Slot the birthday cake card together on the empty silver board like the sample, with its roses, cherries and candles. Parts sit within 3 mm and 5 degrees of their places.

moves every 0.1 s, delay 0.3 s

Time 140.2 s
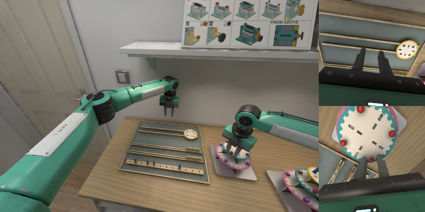C534 R583624340503600497559496419024e647564275 L513619405500600500598500480030e443563343

R452497525501525500500e469496540
R450509526501527501500
R452518525501528501500
R457524522502526500500
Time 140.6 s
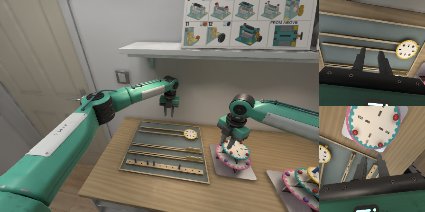C534 R574616346502600497543497410024e641562284 L513619405499600500598501480030e443563343

R462532518502523500500
R472533513502518500500
R486529506501511500500e487514509
R495520502501505501500e495508503
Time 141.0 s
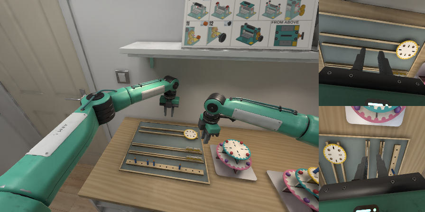C534 R554622356501600498504498400021e626564299 L514619404500600500598500480030e443563342

R499508500e498505501
hold
hold
hold
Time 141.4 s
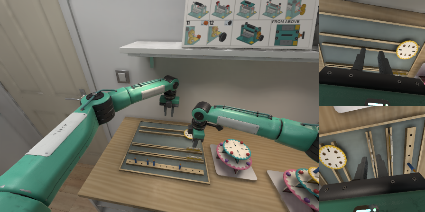C534 R546634360500600500485500401021e620570304 L514619404500600500598500480030e443563342

hold
hold
hold
R500499499
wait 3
R500507498500500499500
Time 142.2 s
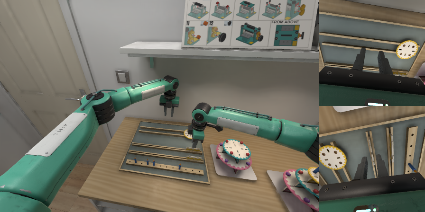C534 R546635361500600500486500401021e620570304 L514619404500600500598500480030e443563342

R500514498
R500519498
R500520499
R499517499
R499512499
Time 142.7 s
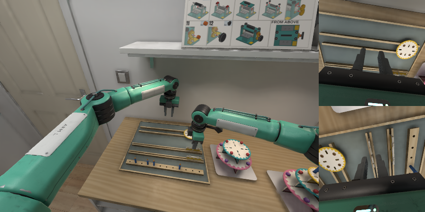C534 R546638360501600500486500401021e619572304 L514619404500600500598500480030e443563342

R499506499
hold
hold
R500499499500501499479
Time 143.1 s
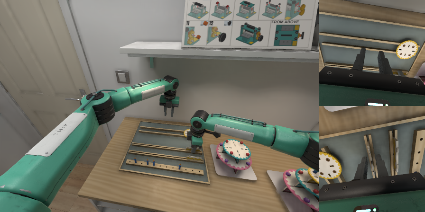C534 R546646360501600500486500401021e619576304 L514619404500600500598500480030e443563342

hold
R499499499500500500500
hold
hold
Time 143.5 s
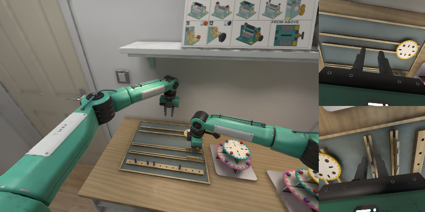C534 R546647360501600500485500401020e619576304 L514619404500600500598500480030e443563342

hold
R500487499
R502473499
R510458497e509478496
R521450493499500499500e515473491
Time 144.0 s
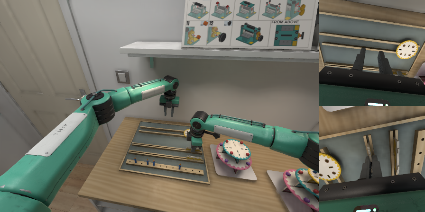C534 R546647360501600500485500401003e619576304 L514619404500600500598500480030e443563342

R534450489e523476483
R544456487e530480475
R552464485499500499500e533485469
R556470484e532487466 Le505500501
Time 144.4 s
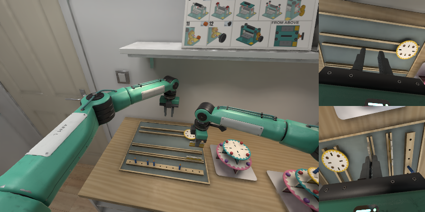C534 R551632359501600500485500401003e623568302 L514620404500600500598500480030e443563342

R558479483e530491464
R557489483499500499500e527497464
R546502486
R531514490
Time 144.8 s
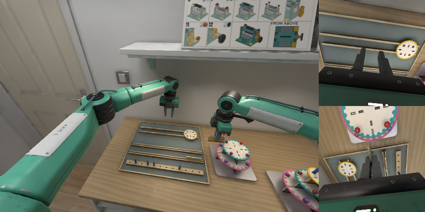C534 R572616353502600499485499401003e637561288 L514620404500600500598500480030e443563342

R514515495
R503510499
R498504499
R498502499
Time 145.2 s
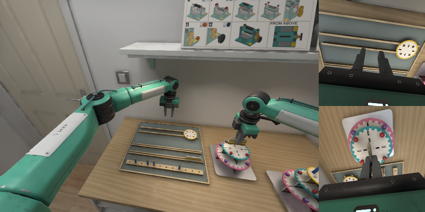C534 R592616348502600498485498401003e647561275 L513620405499600500598501480030e443563343

hold
hold
hold
hold
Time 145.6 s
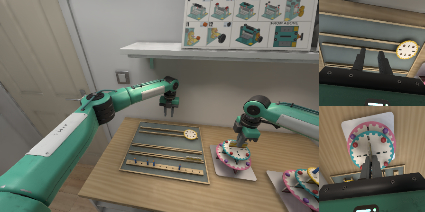C534 R594619347503600498485498401003e648563274 L513620405500600500598500480030e443563342

hold
hold
R498499499
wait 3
R498500499
R499502499
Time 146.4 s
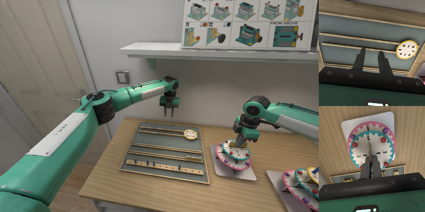C534 R593619348503600498485498401003e648563274 L513620405500600500598500480030e443563343

R499503499
R499503499
R499503500
R499502500
R499502499
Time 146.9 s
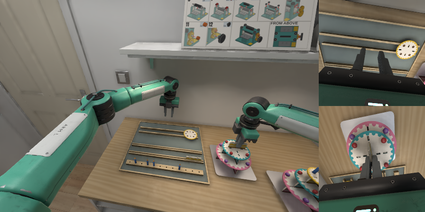C534 R593621347503600498485498401003e647563274 L513620405500600500598500480030e443563343

R499502499
R499501499
hold
hold
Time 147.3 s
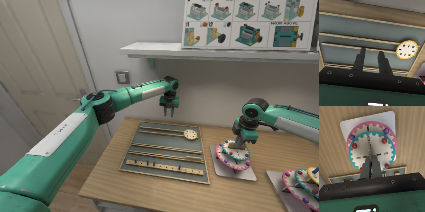C534 R593622348503600498485498401003e647564274 L513620405500600500598500480030e443563343

R499500499500500500517
hold
R499499499
hold
R497491499
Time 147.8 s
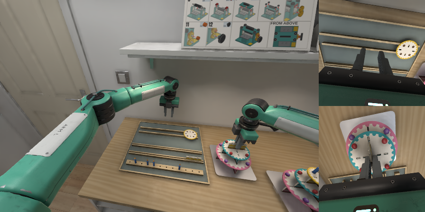C534 R593623348503600498485498401015e647564274 L513620405500600500598500480030e443563343

R495477499
R481471499e492487512
R458476499
R439486499
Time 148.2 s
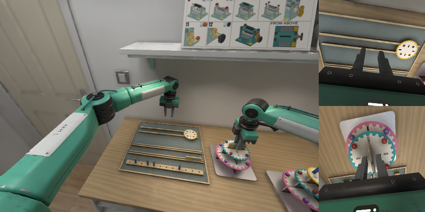C534 R593622348503600498485498401020e647564274 L513620405499600500598500480030e443563343

R432497500500500501500
R432510499e468504539
R435518498501500501500e465507538
R441528498e467513534
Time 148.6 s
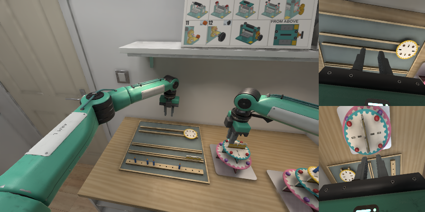C534 R578611348503600498485499401020e642558283 L513618405500600500598500480030e443562343

R449539498501500502500e468521528
R463541499
R481537499
R493526499
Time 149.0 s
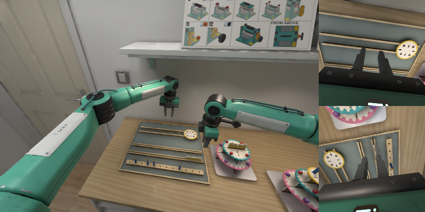C534 R550620348502600499485499401020e628562298 L514619405500600500598500480030e443563343

R499511498
hold
hold
R499499499
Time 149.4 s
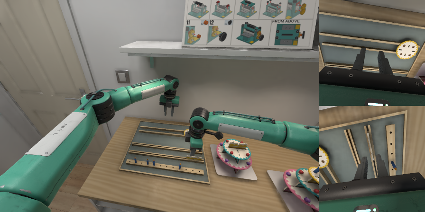C534 R540634348500600499485499401020e621570303 L514618404500600500598500480030e443562342

R499503500
R499510500
R500516499501500500500
R500519499
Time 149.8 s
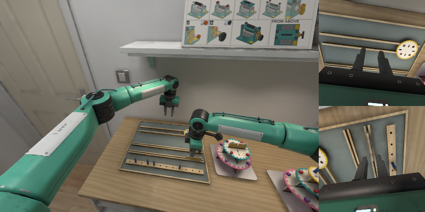C534 R540635348500600500485500401020e621570303 L514618404500600500598500480030e443562342

R500518499
R499514499
R499509499
hold
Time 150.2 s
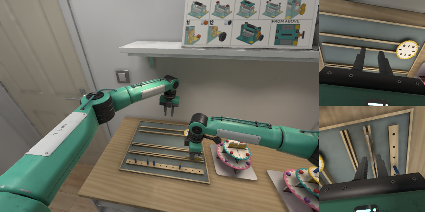C534 R540641348500600500485500401020e621573303 L514618404500600500598500480030e443562342

R500500499
R500500499500500499480
hold
hold
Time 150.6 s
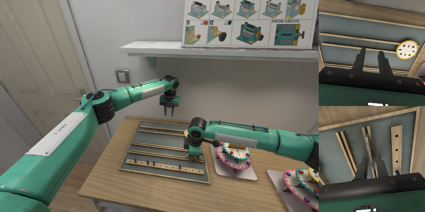C534 R540646348500600500485500401020e620576303 L514618404500600500598500480030e443562342

hold
hold
hold
hold
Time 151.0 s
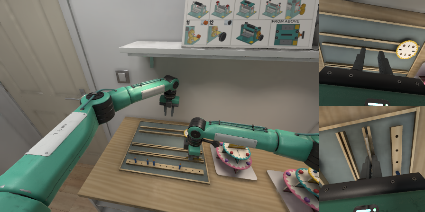C534 R540646348501600500485500401003e620576303 L514618404500600500598500480030e443562342

hold
R500499499
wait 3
R500488499500499500500
R501474499500496500500e501485501
R507460499500486500500e506476498
R514454498500475500500
R522455497500470500500
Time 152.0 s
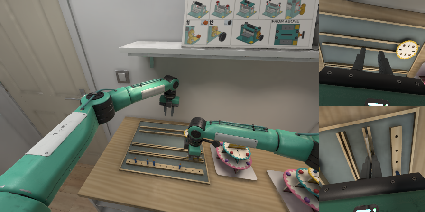C534 R540645348501600500486500401003e620575303 L514618404500600500598500480030e443562342

R527461497500469500500
R531467497500468500500
R533472497500467500500
R535476496500467500500e521489478
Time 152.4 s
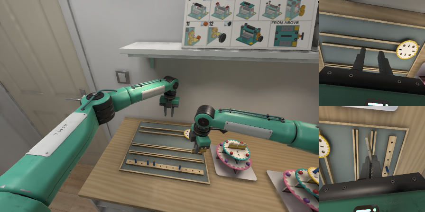C534 R546628347501600501517500401003e626566300 L514619404500600500598500480030e443563342

R536479496500467500500e519488478
R538481496500468499500
R540483496500468499500
R544485496500467499500
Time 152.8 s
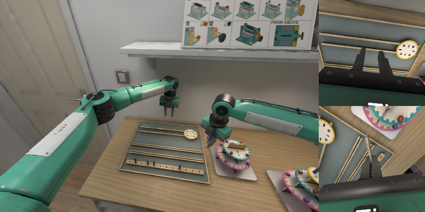C534 R560615346500600500561500421003e635560291 L514619404500600500598500480030e443563342

R547488496500468499500
R541496496500475500500
R532503497500483500500e510502483
R518506498500491499500
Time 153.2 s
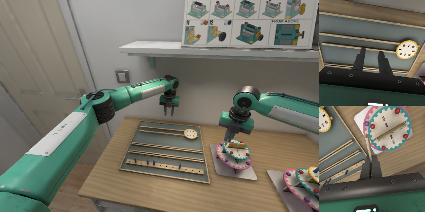C534 R578607345501600500591499458003e644557279 L514618405500600500598500480030e443562342

R505507499
R499506499500499500500
R498503499
R499500499
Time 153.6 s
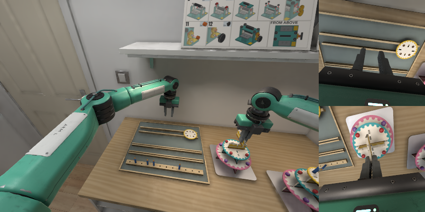C534 R593609344500600500599500484003e649558270 L513619405499600500598501480030e443563343

hold
hold
hold
hold
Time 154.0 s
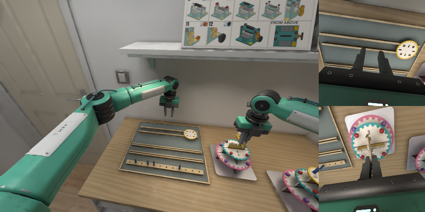C534 R593611344500600500599500485003e649559270 L513619405500600500598500480030e443563343

hold
R498499499
R497499499
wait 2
R499498499
hold
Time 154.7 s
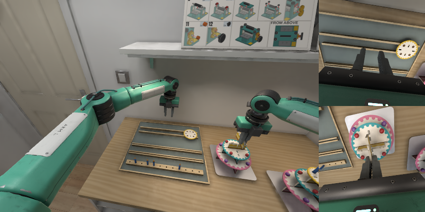C534 R593611344500600500599500485003e649559270 L513619405500600500598500480030e443563343

R500500499
R500502498501500499500
R500503498
R499503498
R499504499
R499504499
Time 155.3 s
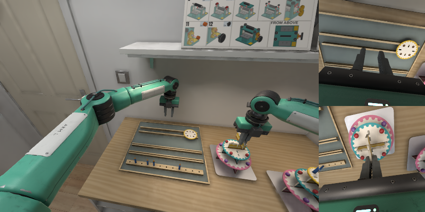C534 R593611344501600501599499485003e650560270 L513619405500600500598500480030e443563343

R499505499
R499505499
R499505499
R499504499
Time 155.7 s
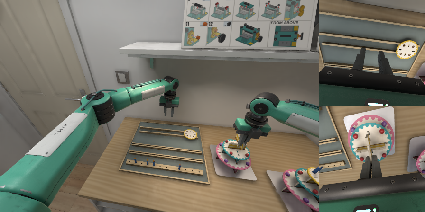C534 R593613344501600501599499485003e650560270 L513619405500600500598500480030e443563343

R499505499
R499506499
R499506499
R499506499
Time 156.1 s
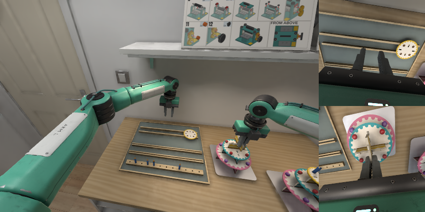C534 R593616344501600501599499485003e650561270 L513619405500600500598500480030e443563343

R499505499
R499505499
R499506499
R499506499
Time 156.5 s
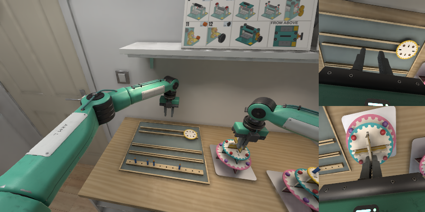C534 R593618344501600501599499485003e650562270 L514619405500600500598500480030e443563343

R499504499
R499504499
R499504499
R499503499
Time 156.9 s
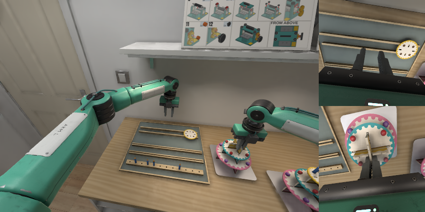C534 R593621344501600501599499485003e650563270 L514619405500600500598500480030e443563343

R499502499
hold
hold
R499500499500500500517
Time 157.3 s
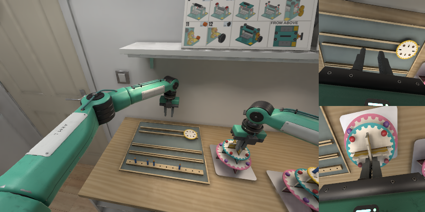C534 R593622344501600501599499485003e650564270 L514619405500600500598500480030e443563343

hold
hold
hold
hold
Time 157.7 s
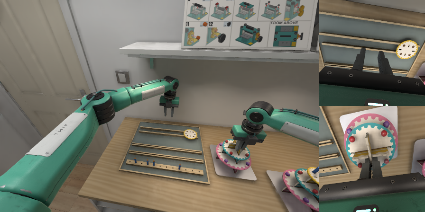C534 R593623343501600501599499485015e650564270 L514619405500600500598500480030e443563343

R498489499500501500500 L491496500500499500500
R498475500 L479492502500497500500
R489466511500507500500 L471494502500496500500
R475465526500515500540e480482533 L469502502500496499500
R463475539500521500540e469485547 L477507502500497499500e486502501
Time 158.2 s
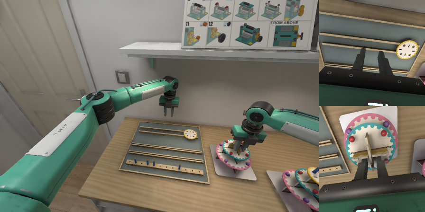C534 R593621343501600501599499484020e650564270 L512619405499600500598501481030e442562343

R457491546500525500540e461494553 Le498499499
R455506548500528500540
R456515548500530500540
R456522547501530500525
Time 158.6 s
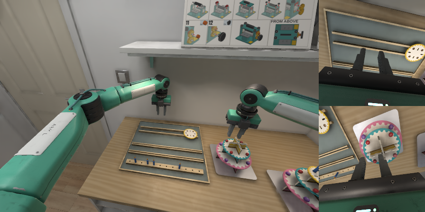C534 R584607354501600500594499466041e643557282 L501619406500600500599500487030e432562343

R457527546501529500500
R460534541501527500500e448515536
R465540537501525500500 L499499499
R475540528501519500500
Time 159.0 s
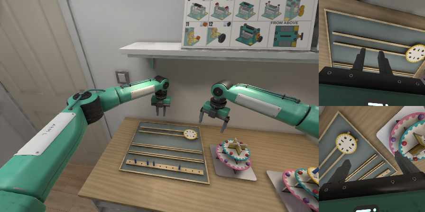C534 R565614374501600500571499430105e623560302 L501620406500600500599500487030e432562342

R486536515501512500500
R495524505502506500500
R500511500
R501502499
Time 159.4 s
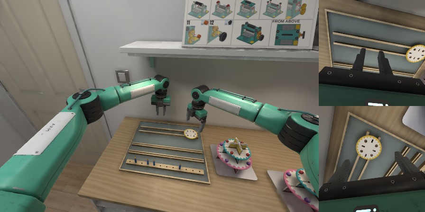C534 R551628390500600499542499409105e604566314 L501618406500600500599500487030e432562342

R500499499500500500500
hold
hold
hold
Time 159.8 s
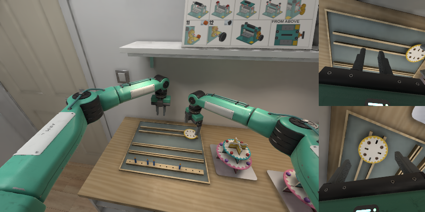C534 R549635392500600500537500407105e601570315 L501618406500600500599500487030e432562342

R501499498
R502499498 L501498498
hold
hold
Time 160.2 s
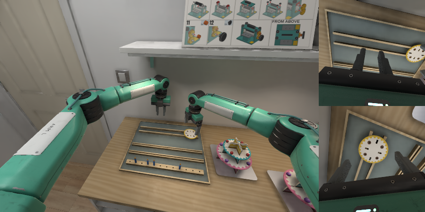C534 R549635392500600500537500407105e601570315 L501619406500600500599500487030e432562342

hold
R500508498
R500518496
R500524496
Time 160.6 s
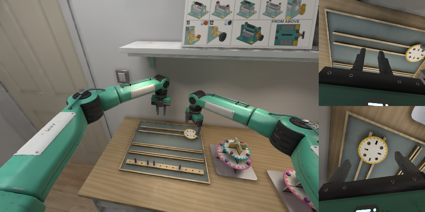C534 R550635392500600500537500407105e602570315 L502618406500600500599500487030e432562342

R500525498e492511503
R500521499e492510502
R499515499500500500500e493509501
R500508498
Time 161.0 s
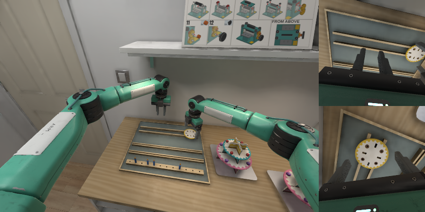C534 R550643391501600500537500407105e602574314 L502618406500600500599500487030e432562342

hold
hold
R500499499500500500474
hold
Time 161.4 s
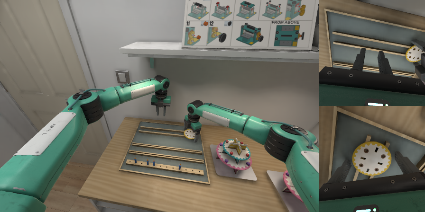C534 R550650391501600500537500407105e600577314 L502619406500600500599500487030e432562342

hold
hold
hold
R499499499500500500492
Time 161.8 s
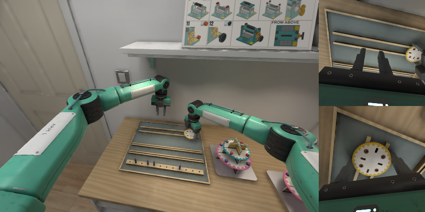C534 R550650391501600500537499407085e600577314 L502619406500600500599500487030e432562342

hold
R500499498
hold
R500497499
R501487498
R503474496
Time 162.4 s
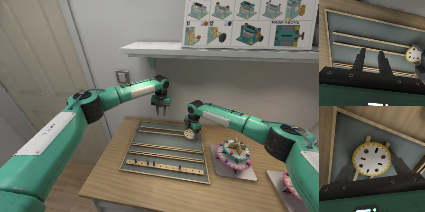C534 R550650391501600500537499407085e600577314 L502619406500600500599500487030e432562342

R510460489
R517452481
R526451473e534474484
R532455466
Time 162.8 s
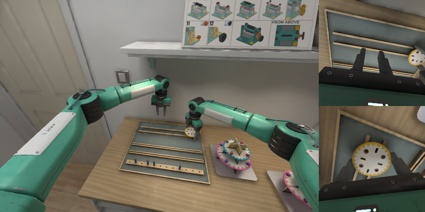C534 R551642390501600500537500407085e602575314 L502619406500600500599500487030e432562342

R537460462
R540464459
R542472457
R543477455e539490461
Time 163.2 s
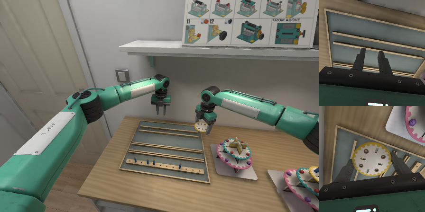C534 R563621378501600501537500407085e617563306 L502617406500600500599500487030e432561342

R544483454e538491456
R543489455
R534503464
R523511476
